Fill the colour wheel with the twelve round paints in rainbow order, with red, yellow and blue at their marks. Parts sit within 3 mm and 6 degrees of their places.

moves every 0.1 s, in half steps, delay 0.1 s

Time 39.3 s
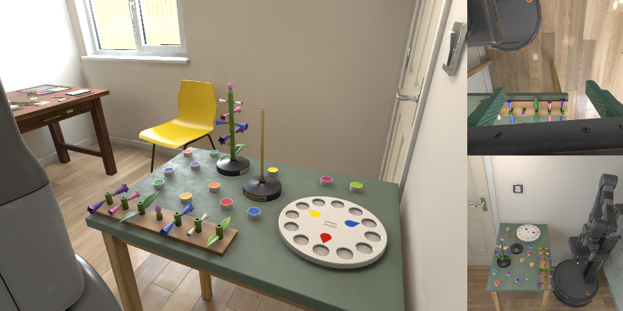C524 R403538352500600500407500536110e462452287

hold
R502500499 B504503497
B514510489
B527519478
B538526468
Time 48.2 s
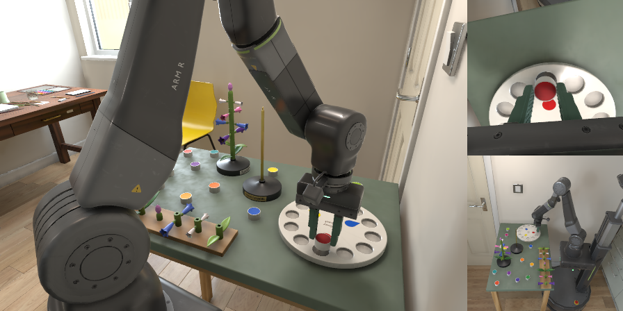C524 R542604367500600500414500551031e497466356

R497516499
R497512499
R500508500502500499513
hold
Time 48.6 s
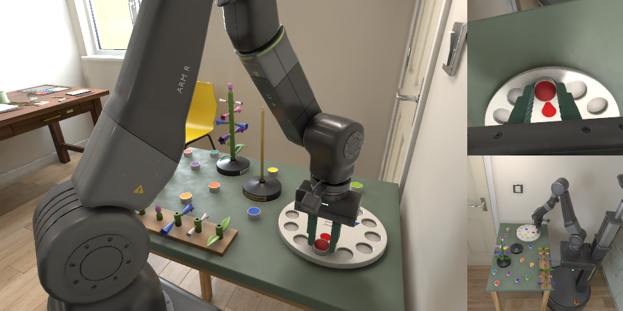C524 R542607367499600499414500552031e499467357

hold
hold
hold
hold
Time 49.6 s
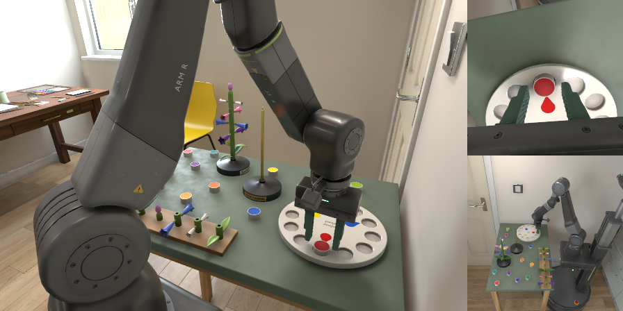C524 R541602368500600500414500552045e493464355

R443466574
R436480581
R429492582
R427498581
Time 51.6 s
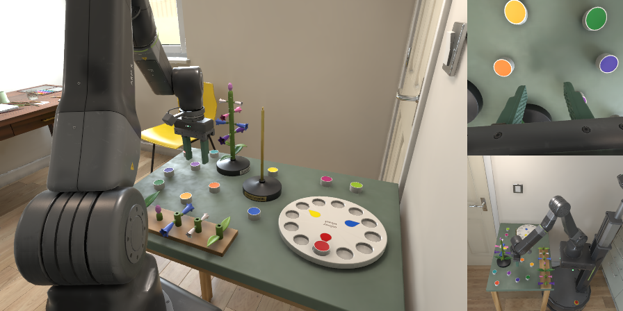C524 R467596453500600500414500552050e451473390

R455498595
R461500596
R470504600
R479508600
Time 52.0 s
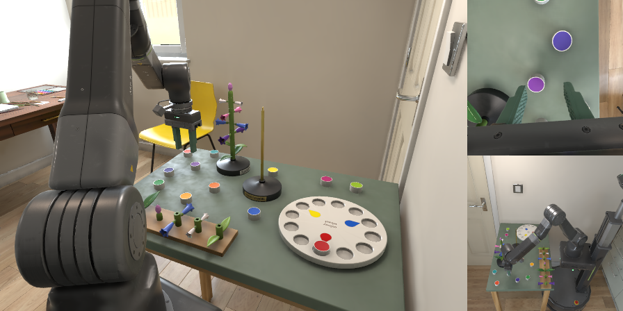C524 R458596473500600500414500552050e447484402

R489518594
R498526582
R502530556
R503530530
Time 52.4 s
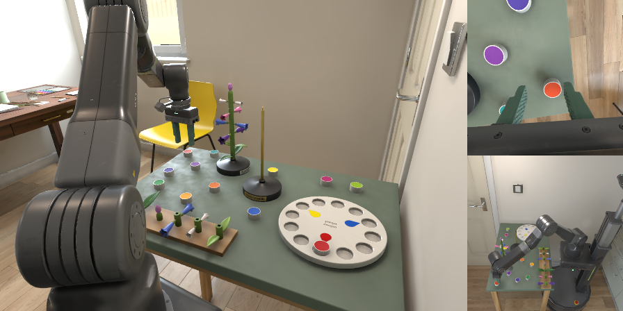C524 R455601493500600500414500552050e446497413

R503518510
hold
hold
hold
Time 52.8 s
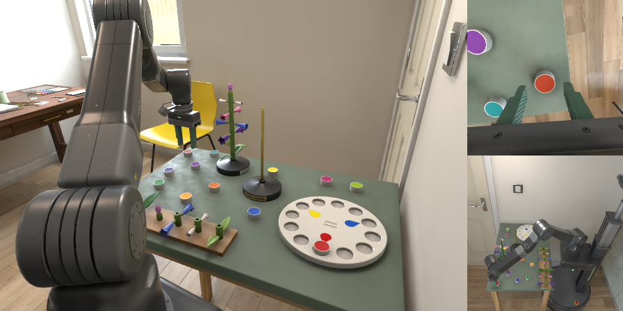C524 R456605495500600500414500552050e446500415

R499498498
hold
R499506498
R501522497
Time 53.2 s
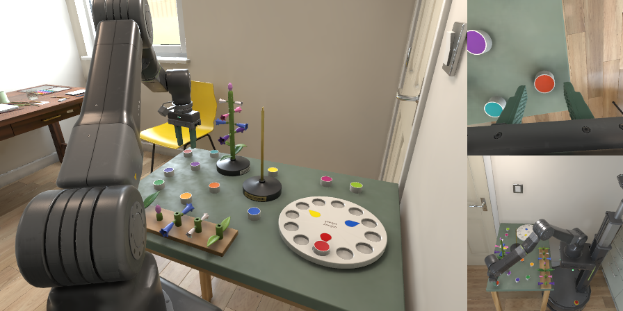C524 R455605495500600500414500552050e446500415

R500530496
R500528496
R499518498
hold
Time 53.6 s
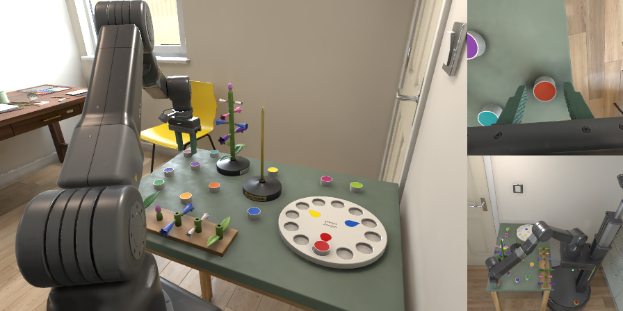C524 R455611495500600500414500552050e446503417

hold
R501496497500500500478
hold
R501498497
hold
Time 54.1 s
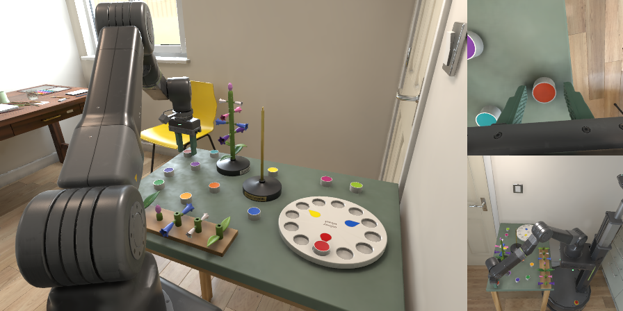C524 R455611495500600500414500552034e446503417

hold
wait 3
R502498496
hold
hold
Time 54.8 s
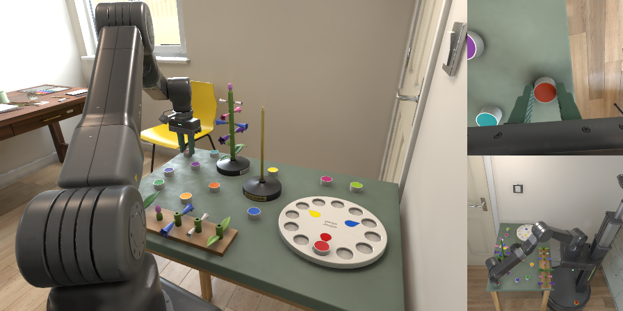C524 R456611495500600500414500552031e446503417

hold
R501478497
R501456490
R503438466
R505436437
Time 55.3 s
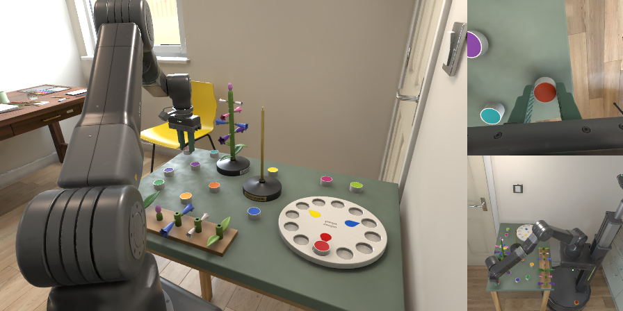C524 R456605494500600500414500552031e446497413

R511444415500494500500
R516460403500490500500
R524474397500488500500
R529484394500486500500
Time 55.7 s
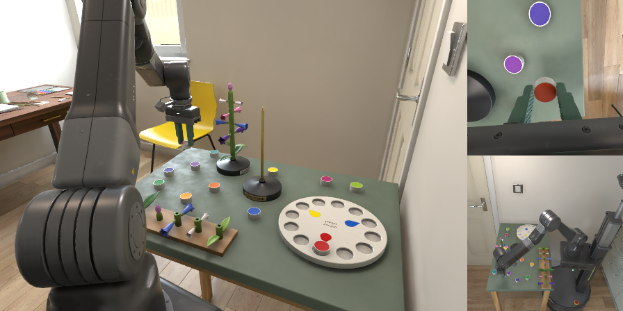C524 R459595476500600500412500547031e448481399

R536492394498486501500
R543498397498486501500
R547500402499486498500
R553498403499486498500
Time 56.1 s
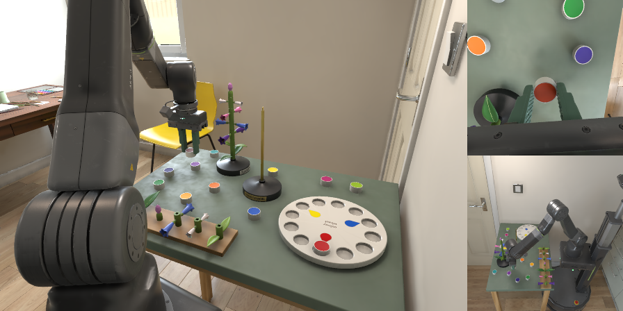C524 R467594454499600500407499538031e453471387

R557498405500486500500
R562498407500486500500
R564498410499488498500
R567498411499488498500
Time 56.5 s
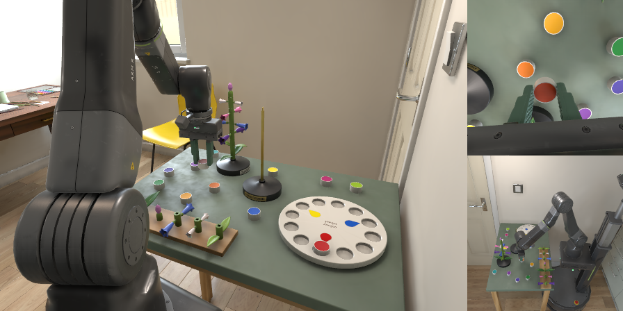C524 R480594435500600500404500528031e459465377

R569498415500486500500
R570498416498486501500
R572500417497486499500
R572500417499486498500
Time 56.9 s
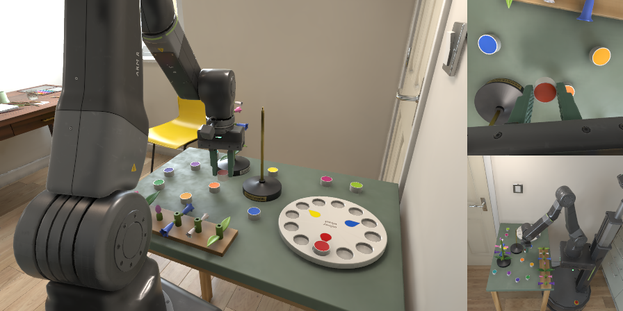C524 R495594417499600500402499518031e466462369

R573500419499486498500
R574498421499486498500
R576498420499486498500
R575500418500488500500
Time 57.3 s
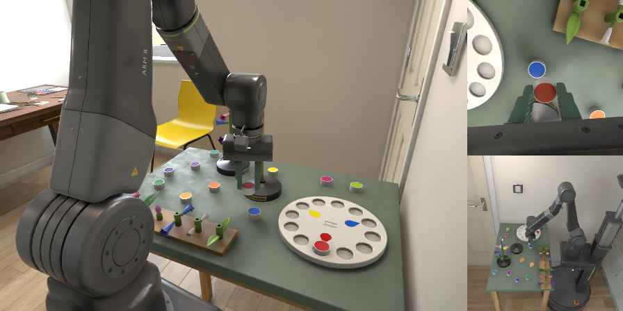C524 R511594401500600500400500508031e474460362

R573504419500488500500
R572508420499486498500
R566518426499486498500
R556528433499490498500
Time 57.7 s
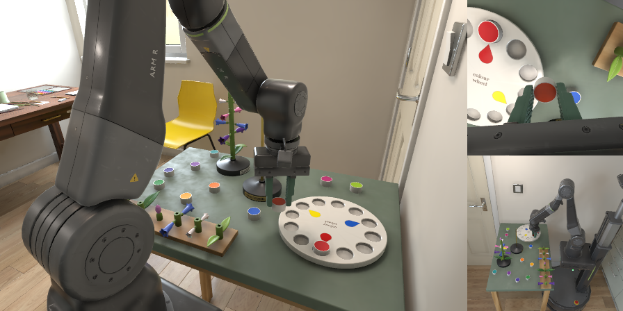C524 R526595384499600500400499498031e483461357

R538534453499494498500
R522532474499496498500
R508520491
R502506496
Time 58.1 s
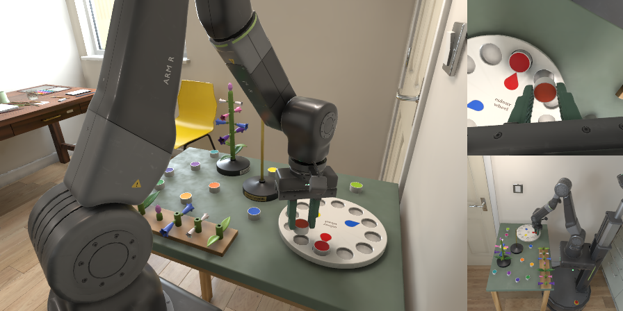C524 R534602375499600500400499493031e490464358

hold
hold
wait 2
R497498502
R497500502
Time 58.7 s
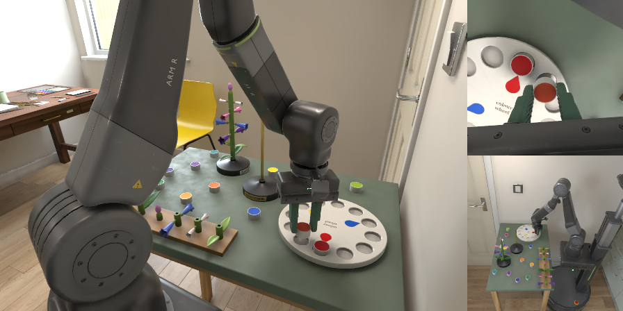C524 R534603375500600500400500494031e490464358

hold
hold
hold
R497510499
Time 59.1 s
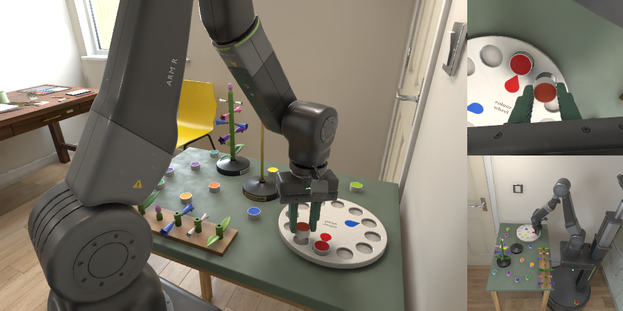C524 R534603375500600500400500494031e490464358

R497520499
R497524499
R497520499
R497514499
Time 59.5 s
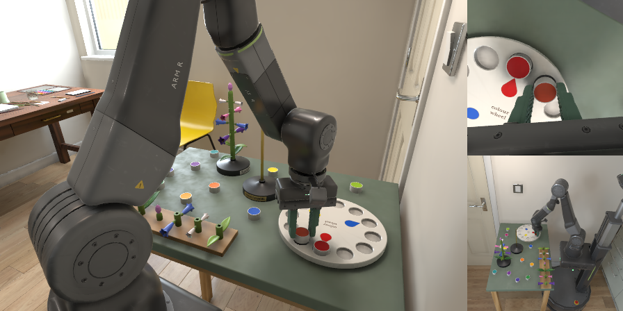C524 R533607375500600500400500494031e493466361

R498510501500500500513
hold
R498502501
hold
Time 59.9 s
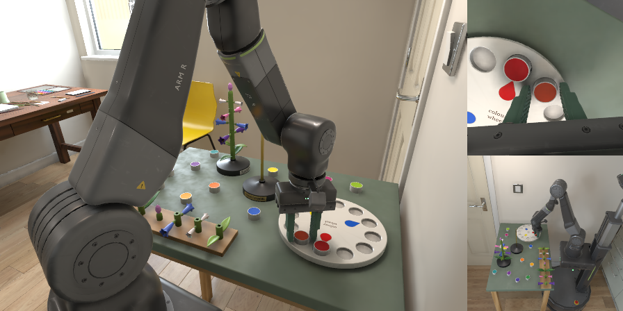C524 R533609375500600500400500494044e495467362

R499498498
hold
hold
hold
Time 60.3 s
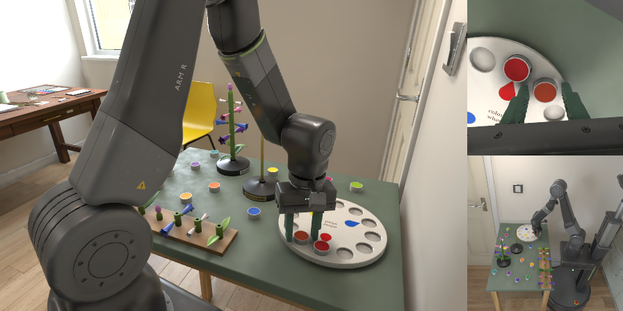C524 R533609375500600500400500494044e495467362

R497480502
R491462508500502500506
R473456529500506500500
R455460554500510500500
R441472570500514500500
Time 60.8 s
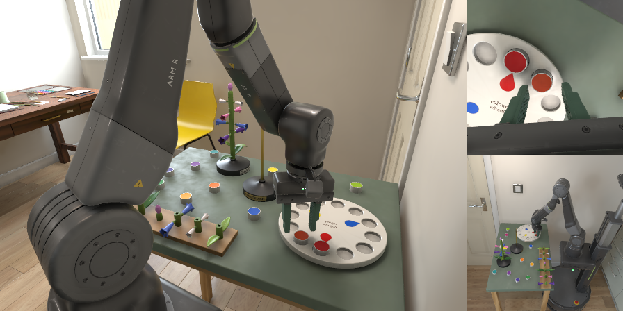C524 R530602380500600500400500497044e486463360

R434486577500516500500
R433494580500518500500
R433498580501518502500
R433500580503516501500
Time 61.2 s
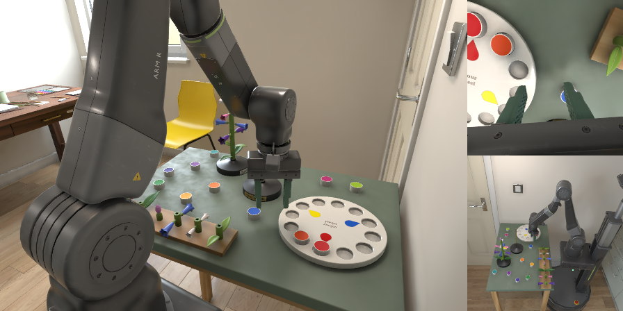C524 R516599396500600499400500509050e476462365

R431500581503516501500
R431500581500518500500
R434500582500518500500
R433502580501516502500
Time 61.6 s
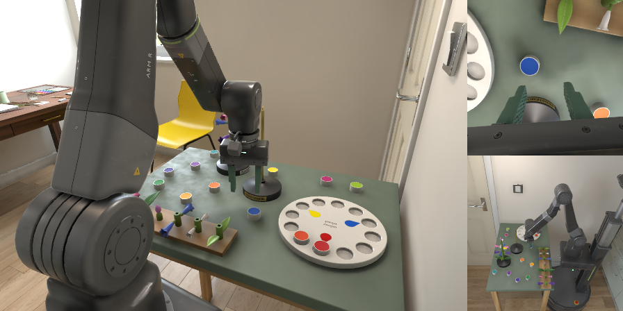C524 R500599415501600499403501523050e468464373

R435504579501516502500
R439510574501516502500
R444518564501514502500
R461524545503510501500
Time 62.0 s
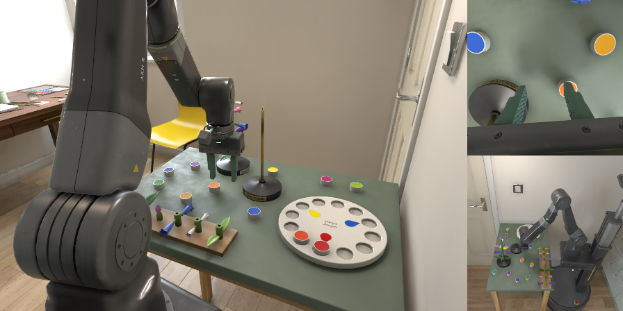C524 R488600429500600499405500532050e462468382

R476524527503506501500
R490514510
hold
R501498497500500500500
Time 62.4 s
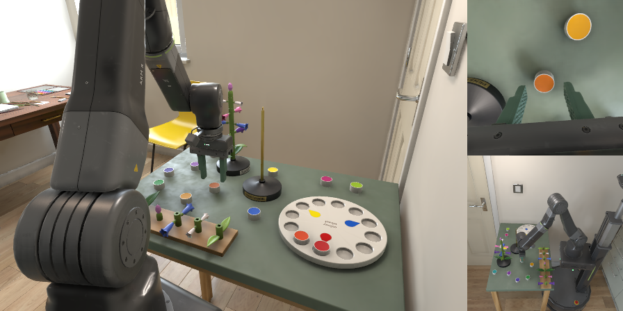C524 R483605435500600500407500536050e461470386

hold
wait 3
R501498497
R502498496
hold
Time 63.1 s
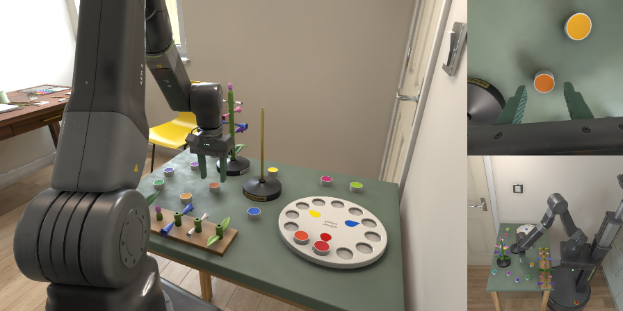C524 R483604434500600500407500536050e461470385

hold
hold
R498516497
R498530497
R500532496
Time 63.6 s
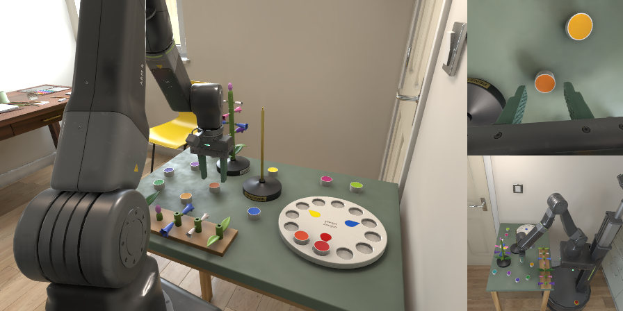C524 R483607434500600500407500536050e461472388

R501524497
R501514497
hold
hold
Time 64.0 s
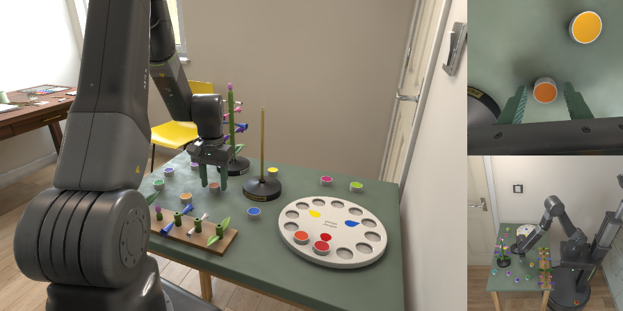C524 R483611434500600500407500536050e462474390

R499498498500500500478
hold
hold
hold
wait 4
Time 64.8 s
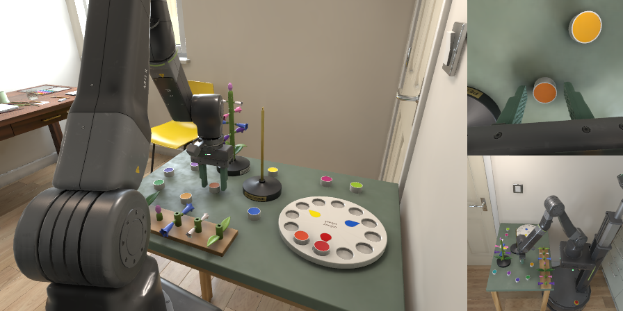C524 R483611434500600500407500536036e462474390

hold
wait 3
R502478496
R506458490
R522446469
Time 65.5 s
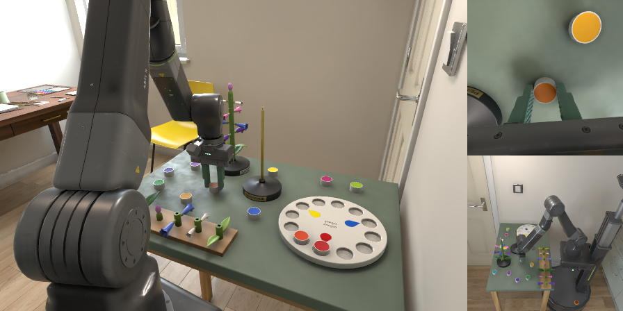C524 R484609434500600500407500536031e461471387

R541450447
R557460431
R565474424
R570488421
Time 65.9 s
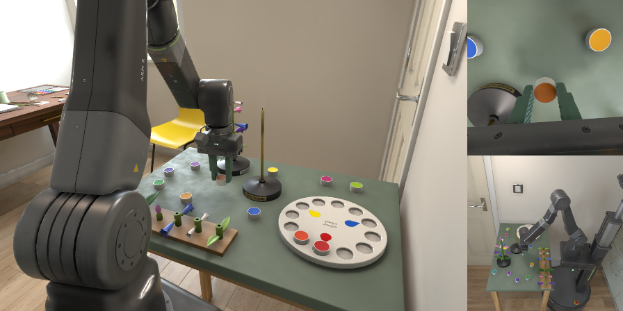C524 R493599422500600500407500536031e466465375

R573496422
R575498422
R576498424
R576500424
